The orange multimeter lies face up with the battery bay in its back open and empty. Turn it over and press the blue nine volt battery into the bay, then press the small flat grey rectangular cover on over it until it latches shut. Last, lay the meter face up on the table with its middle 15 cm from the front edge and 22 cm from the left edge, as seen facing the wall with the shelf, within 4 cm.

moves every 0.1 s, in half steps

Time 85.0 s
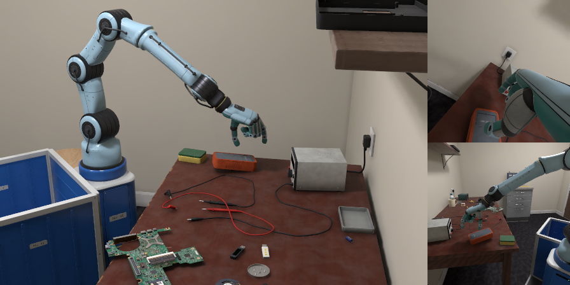C521 R532664684519598508596483479057t520505648i518608649m508552588r488547579l475546571e406566731

R454484492515546508500t498494500
R454486492514548506500
R454490492514548506500
R455492493513548505500
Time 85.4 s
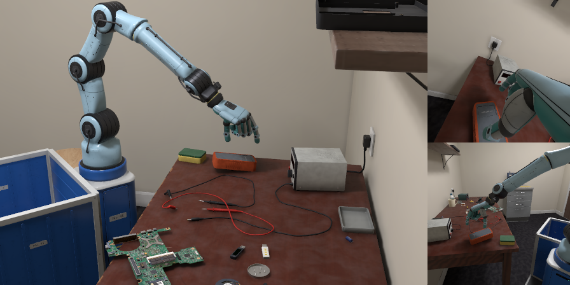C521 R524661683519597512588489454065t518499648i518612649m508552588r488547579l475546571e401559734

R458494493511546503500
R459498495510544502500
R461500493508540500500
R461502493507540499500
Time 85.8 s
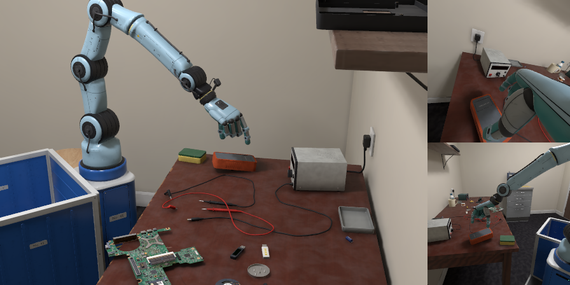C521 R518660682521597514574493433065t518499648i518612649m508552588r488547579l475546571e397554737

R458504493507540499500
R455506493507544496500
R452508493507546496500
R451510491507548493500
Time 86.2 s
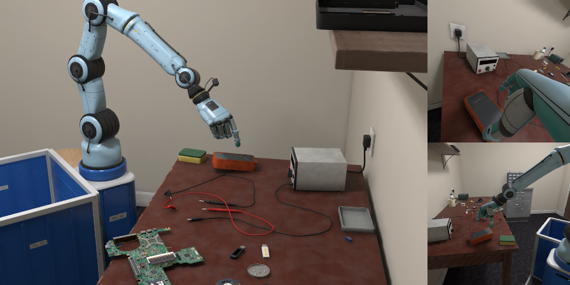C521 R512661681525596513559495419065t518499648i518612649m508552588r488547579l475546571e392555740

R451512491507550490500
R448516491507550487500
R449520493509548486500
R451522494509544486500
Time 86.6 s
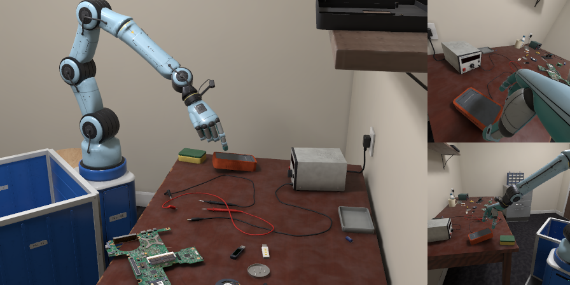C521 R503664680535593509532497405065t518499648i518612649m508552588r488547579l475546571e384559744

R458520496509538489500
R468516498506528492500
R479512498504518496500
hold
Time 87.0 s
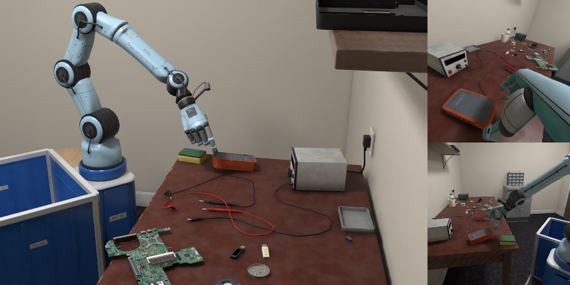C521 R498666679542591506515500401065t518499648i518612649m508552588r488547579l475546571e380563746

hold
hold
R500502500
R503508500
R507518502500502500500
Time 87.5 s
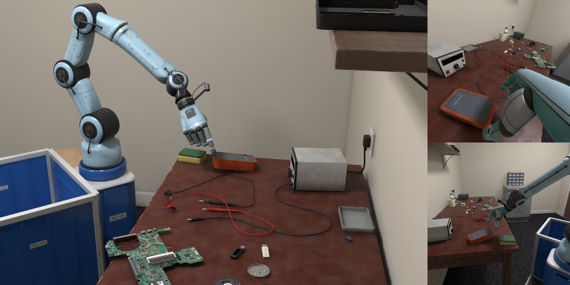C521 R497667679542591506513500401065t518499648i518612649m508552588r488547579l475546571e380563746

R514536506
R521550508500504500500
R524558508
R522558506
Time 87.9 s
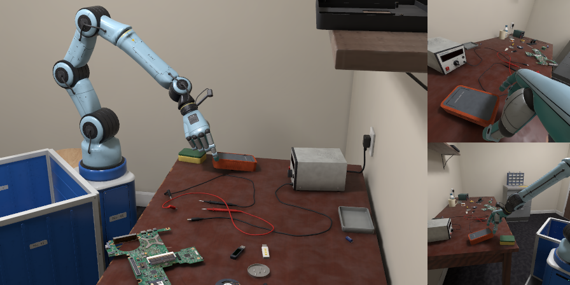C521 R500674680542591505512500401065t518499648i518612649m508552588r488547579l475546571e384566744

R518546505
R514532503
hold
hold
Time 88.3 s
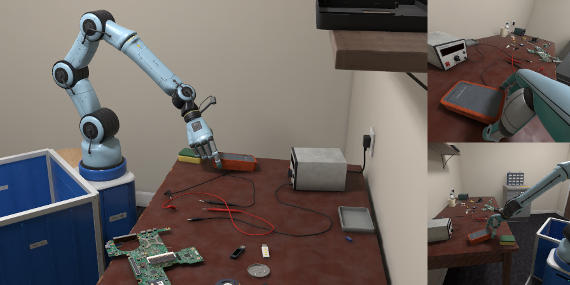C521 R502680681542591505511500401065t518499648i518612649m508552588r488547579l475546571e388569742

hold
R500500500
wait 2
Rt500503500i500496500
Rt500505500i500494500
Rt500505500i500494500
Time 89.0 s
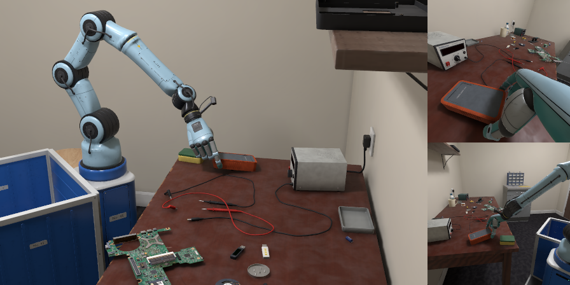C521 R503680681542591505511500401059t518502648i518607649m508552588r488547579l475546571e388570742

Rt500505500i500494500
Rt500505500i500494500
Rt500505500i500494498
Rt500504500i500498499
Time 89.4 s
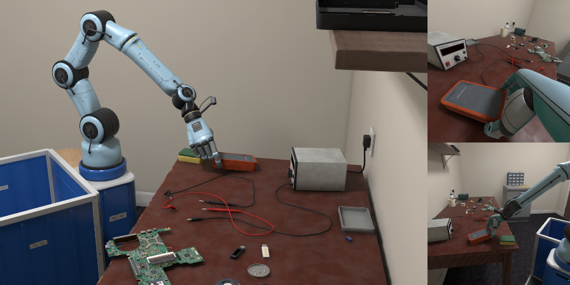C521 R503680681542591505511500401052t518507648i518602648m508552588r488547579l475546571e388570742

R500500500t500502500i500497501
Rt500506500i500493501m500500499r500501498l500500499
Rt501510500i501488501m500500496r500500496l501500497
Rt500512500i501488500
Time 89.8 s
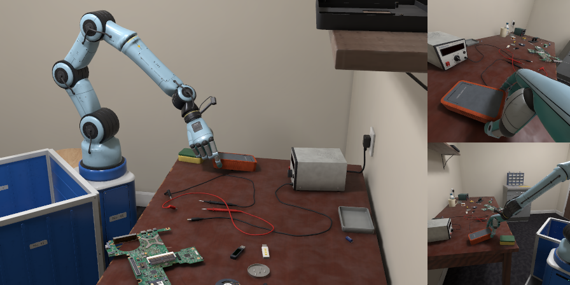C521 R503680680542591505511500401051t518508648i518601649m508552585r488548576l475546569e388570742

Rt500512500i501488499m500500496r500500496l501501497
Rm500500496r500500497l501501497
Rm500500496r500500497l501501497
Rm500500496r500501497l500500497
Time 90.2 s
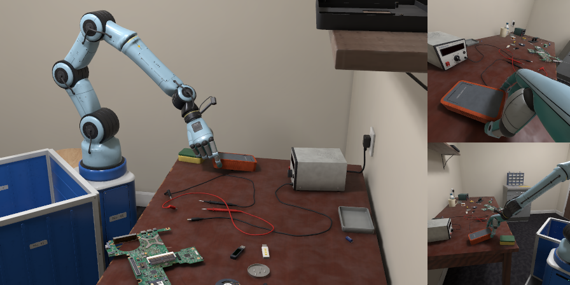C521 R503680681542591505511500401050t518508648i518601649m508552580r488548572l475548565e388570742

hold
R500498500m500500496r500501497l500500497
R503488500500500503500
R508474500498500507500m500501497r500501497l500501498
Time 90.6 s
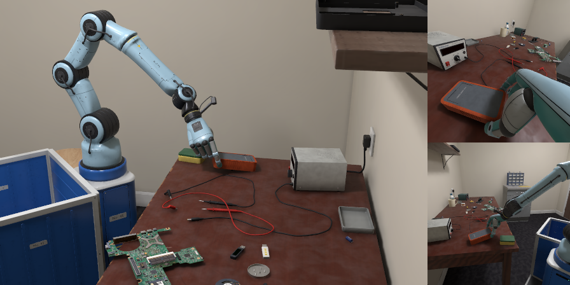C521 R503680681541591505511500401051t518508648i518601649m508552576r488549569l475548562e388569742

R518448502497500514500
R524422502497500523500
R531400504496500528500m500501499r499502499l500501499
R532388505498500532500
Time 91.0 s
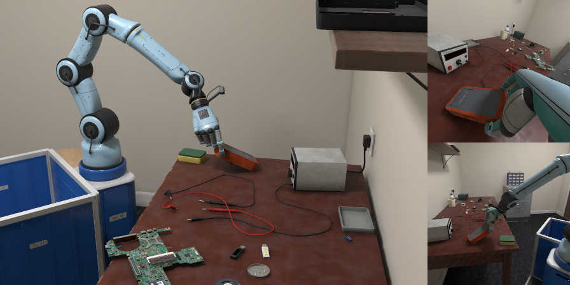C521 R506668681530595503511500401051t517508648i518601649m508553574r488550567l474549561e391564742

R530390502496496534500
R521400496495492535500
R499424484492486535500
R477448470489478535500
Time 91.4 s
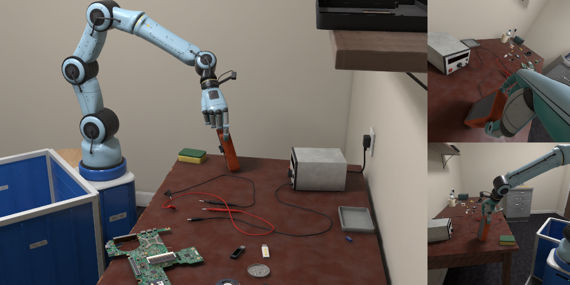C521 R508654680512599501515499401051t517508648i518600649m508554574r488551567l474549560e395560741

R457472458488472534500
R445486450486466532500
R438496449486464532500
R434498447483464532500
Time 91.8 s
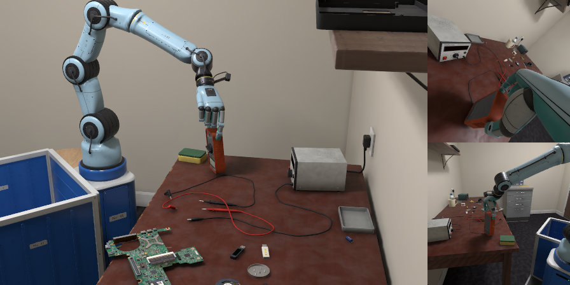C521 R498651672494600494534497406051t518508648i518600649m508554574r488551567l474549560e393558741

R432498446483464532500
R432498446483464532500
R434500447483464532500
R435502449485464534500
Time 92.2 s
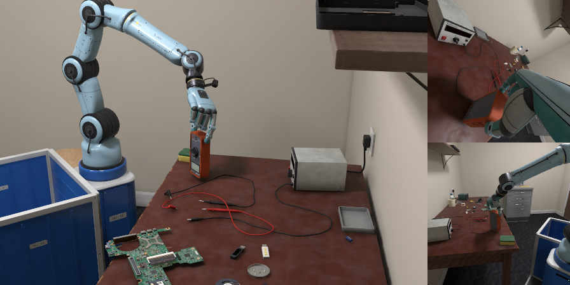C521 R487652663479596483553496415051t518507648i518600649m508554574r488551567l474549560e389557741

R447508459486468529500
R465514475488472525500
R497524503491480517500
R526534528494488511500
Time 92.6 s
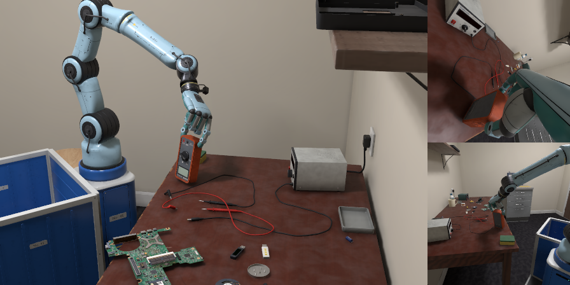C521 R481654659470592473565499424051t518507648i518600649m508554574r488551567l474549560e387557742

R554544548
R568552560
R570570563
R568582560t503513500r500501499
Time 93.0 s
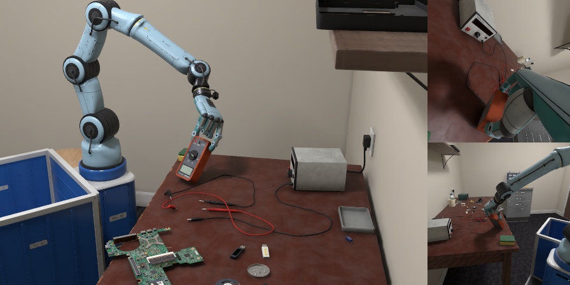C521 R492662668468591472566500425052t517507648i518600648m508554574r488551567l474549560e395559740

R558586553
R550586547
R539580535
R528576526
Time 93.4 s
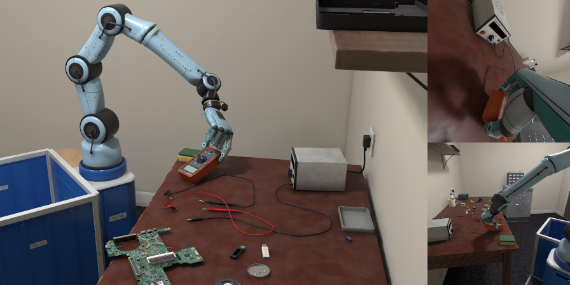C521 R499673674468590472566500425052t519507648i518600648m508554574r488552566l474549560e406563738

R521566519
R515556513t499513500
R511542509
R507528507
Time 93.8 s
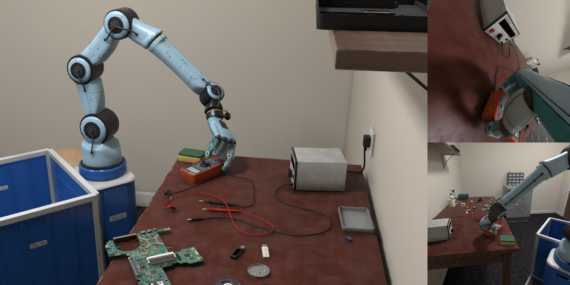C521 R502684677468591472566500425052t518507648i518600648m508554574r488552566l474549560e412566737

R504516504
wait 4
Rt500506500i500495500
Rt500499500i500499500
Ri500500501
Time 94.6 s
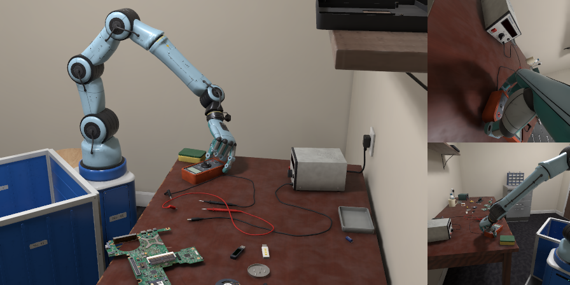C521 R503685677469591472566500425054t518506648i518601649m508554574r488552566l474549560e413567737

Ri500501501
Rt500499500
Ri500501500
Rt500495500i500504500m500500501r500500501
Rt500494500i500508500m500499506r500500504l500499502
Rt500494500i501509500m500499507r500499505l501498506
Rt500497500m500500507r500497508l501498504
